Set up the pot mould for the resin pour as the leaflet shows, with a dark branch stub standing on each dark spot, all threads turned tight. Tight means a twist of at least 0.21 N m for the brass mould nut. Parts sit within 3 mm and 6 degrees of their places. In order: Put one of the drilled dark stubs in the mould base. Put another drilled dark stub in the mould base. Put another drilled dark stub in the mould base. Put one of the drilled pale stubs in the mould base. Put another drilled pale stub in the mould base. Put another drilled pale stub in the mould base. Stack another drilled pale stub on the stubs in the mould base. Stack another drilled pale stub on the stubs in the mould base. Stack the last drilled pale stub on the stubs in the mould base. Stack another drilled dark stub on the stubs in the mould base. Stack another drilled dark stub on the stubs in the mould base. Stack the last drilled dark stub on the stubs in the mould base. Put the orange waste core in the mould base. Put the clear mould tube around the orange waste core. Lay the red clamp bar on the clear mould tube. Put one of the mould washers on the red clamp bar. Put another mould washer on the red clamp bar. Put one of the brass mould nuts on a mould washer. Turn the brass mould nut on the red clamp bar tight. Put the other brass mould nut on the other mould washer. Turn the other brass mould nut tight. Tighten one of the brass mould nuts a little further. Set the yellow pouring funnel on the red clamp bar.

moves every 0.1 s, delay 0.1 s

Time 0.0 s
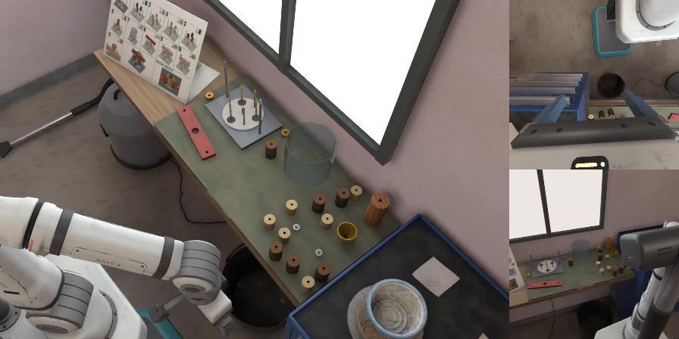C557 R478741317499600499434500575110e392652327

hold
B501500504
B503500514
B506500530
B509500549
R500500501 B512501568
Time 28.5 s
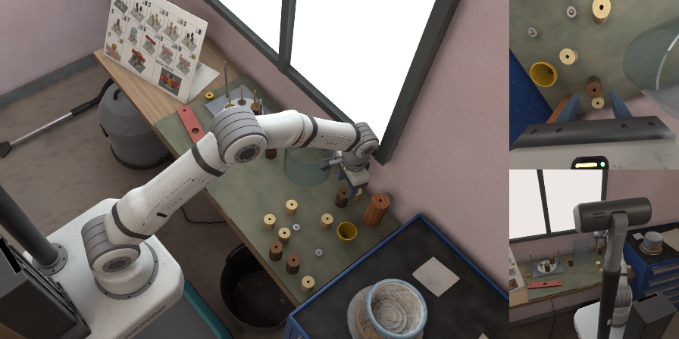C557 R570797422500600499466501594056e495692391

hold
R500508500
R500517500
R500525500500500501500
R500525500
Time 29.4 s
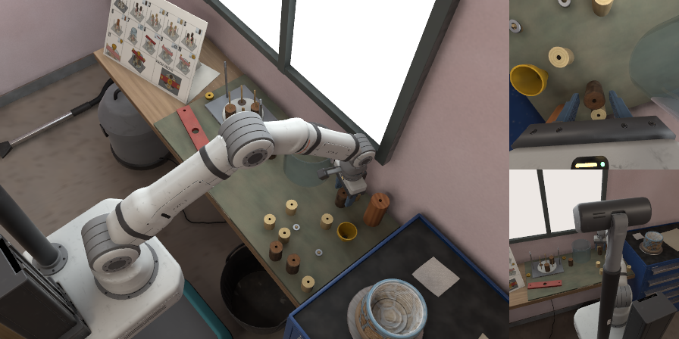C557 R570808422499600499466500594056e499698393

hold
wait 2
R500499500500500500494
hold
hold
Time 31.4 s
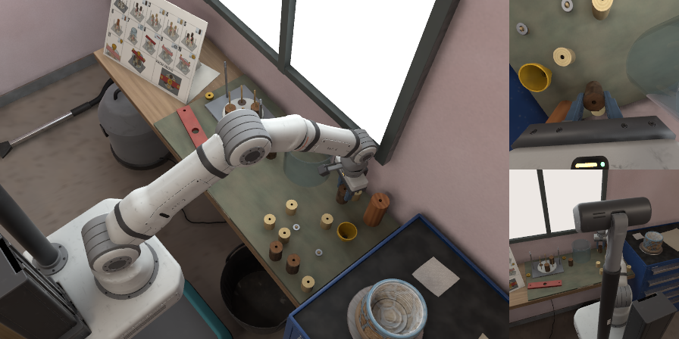C557 R570801422499600499466501594035e497696392

R485439507
R477442516
R471448527
R467456536500501500500
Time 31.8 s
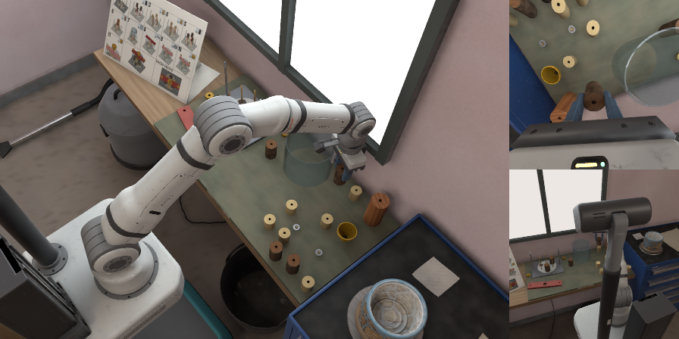C557 R565781424500600499467501594035e488684391

R464464543500502500500
R463471546500502501500
R462477549500502501500
R462482551
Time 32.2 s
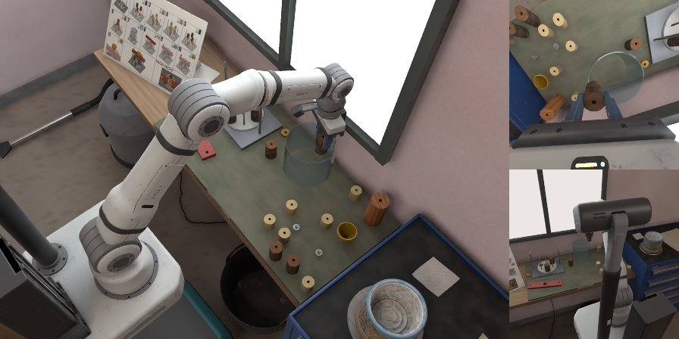C557 R549764443500600499469501595035e477676395

R460485552500502500500
R460489553500502500500
R460492553500502500500
R460496553500502500500
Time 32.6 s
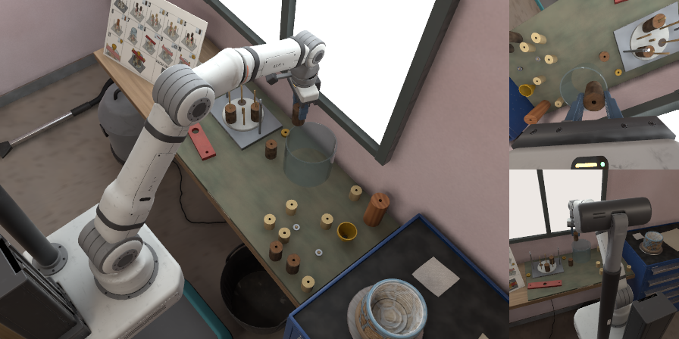C557 R534759464500600498471502596035e469675403

R460498553501502500500
R460502553501502501500
R460504553501502501500
R460509553500502500500
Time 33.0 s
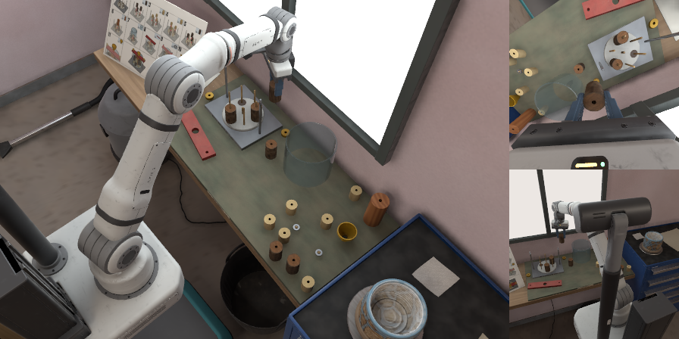C557 R518759485500600498474501597035e463678413

R460512552500502500500
R462519550500502500500
R465525548501502500500
R470531541501502500500
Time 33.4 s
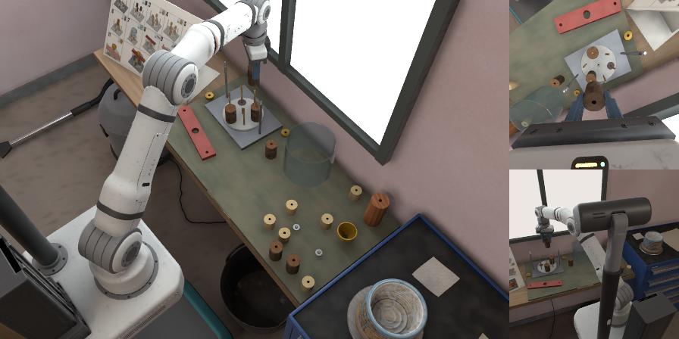C557 R503765506500600498477502597035e459686426

R478533532
R487530521
R494523511500501500500
R498514504
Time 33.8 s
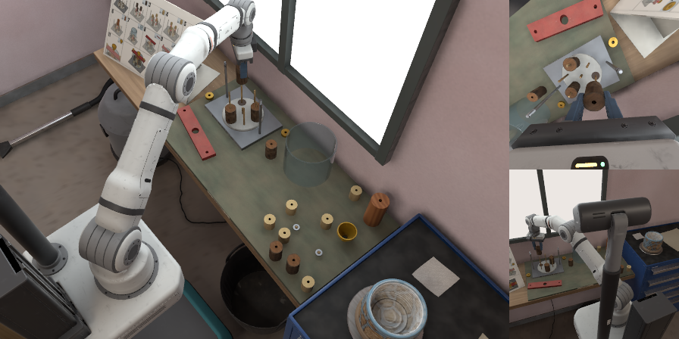C557 R495777518500600499478501598035e456697437

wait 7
R500500500
hold
hold
R500505500501500500500
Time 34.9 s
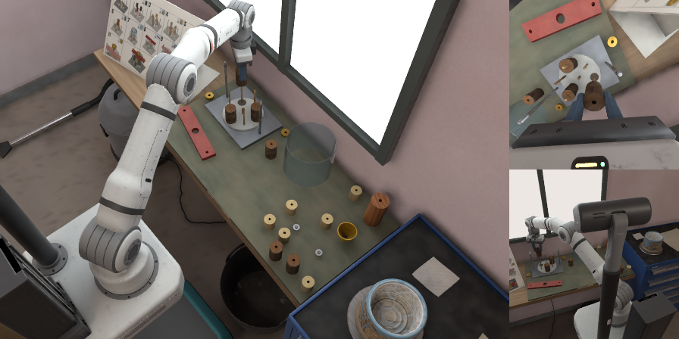C557 R495780519500600498479502598035e456699438

R499510499
R500512499
R500512500
R500519500
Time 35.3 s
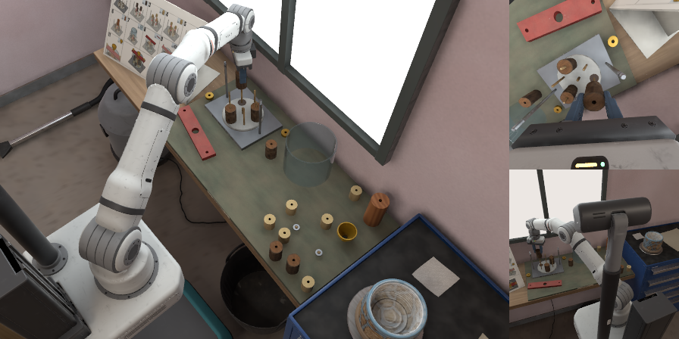C557 R495783518500600499479501598035e456699438

R499528500
R500535500
R500537500
R500533499
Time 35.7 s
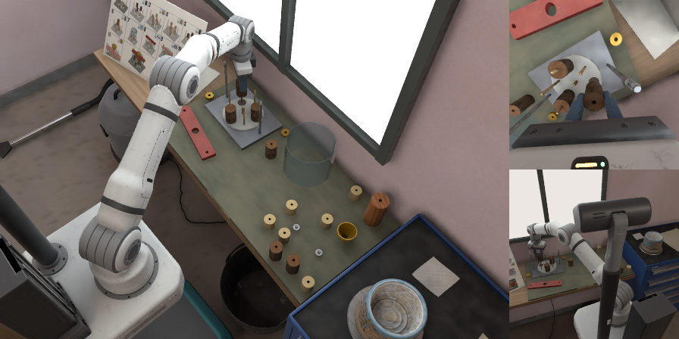C557 R495793519500600499479501598035e457703440

R500524500
R500514500
R500507500
hold
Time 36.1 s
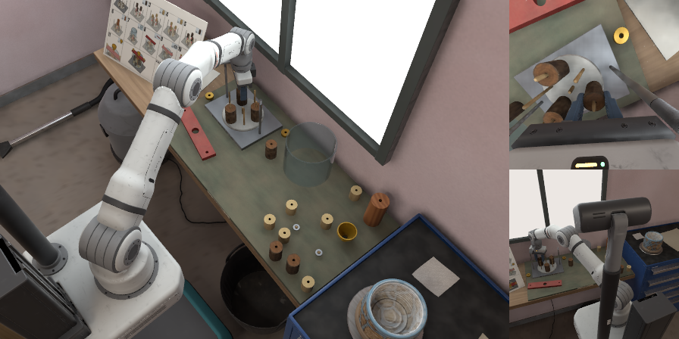C557 R495804519500600499479501598035e458708442

hold
hold
R500500500500500501516
hold
hold
